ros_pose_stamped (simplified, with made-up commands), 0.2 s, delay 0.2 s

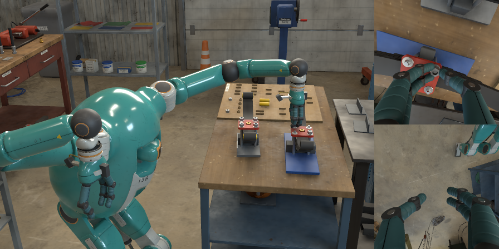R 267 -460 233, 0 0 -100, 0 100 0, 40, tips 0 -29 145, 12 28 146, -12 28 146. L 564 467 125, -1 0 -100, -48 88 1, 7, tips 0 12 145, 12 -12 146, -12 -11 146. Base. Camera 896 -1214 886, -40 82 -41, 91 42 -4
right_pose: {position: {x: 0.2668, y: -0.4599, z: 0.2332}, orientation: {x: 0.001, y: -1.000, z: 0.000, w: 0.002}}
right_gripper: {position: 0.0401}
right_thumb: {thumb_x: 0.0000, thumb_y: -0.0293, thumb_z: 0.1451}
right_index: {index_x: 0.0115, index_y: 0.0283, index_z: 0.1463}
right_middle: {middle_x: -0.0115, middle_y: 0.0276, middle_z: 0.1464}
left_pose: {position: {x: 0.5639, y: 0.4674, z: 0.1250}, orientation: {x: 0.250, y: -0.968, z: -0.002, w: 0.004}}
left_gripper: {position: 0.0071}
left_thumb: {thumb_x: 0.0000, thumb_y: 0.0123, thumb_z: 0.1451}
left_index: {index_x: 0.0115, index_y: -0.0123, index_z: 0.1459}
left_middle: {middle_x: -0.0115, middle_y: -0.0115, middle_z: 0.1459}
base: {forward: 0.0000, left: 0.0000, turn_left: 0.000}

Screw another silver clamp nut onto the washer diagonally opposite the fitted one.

right_pose: {position: {x: 0.2667, y: -0.4599, z: 0.2333}, orientation: {x: 0.001, y: -1.000, z: 0.000, w: 0.002}}
right_gripper: {position: 0.0408}
right_index: {index_x: 0.0115, index_y: 0.0284, index_z: 0.1462}
right_middle: {middle_x: -0.0115, middle_y: 0.0273, middle_z: 0.1465}
left_pose: {position: {x: 0.5655, y: 0.4677, z: 0.1255}, orientation: {x: -0.166, y: -0.986, z: -0.001, w: 0.001}}
left_gripper: {position: 0.0000}
left_thumb: {thumb_x: 0.0000, thumb_y: -0.0014, thumb_z: 0.1383}
left_index: {index_x: 0.0115, index_y: -0.0014, index_z: 0.1422}
left_middle: {middle_x: -0.0115, middle_y: -0.0009, middle_z: 0.1422}
base: {forward: 0.0000, left: 0.0001, turn_left: 0.000}
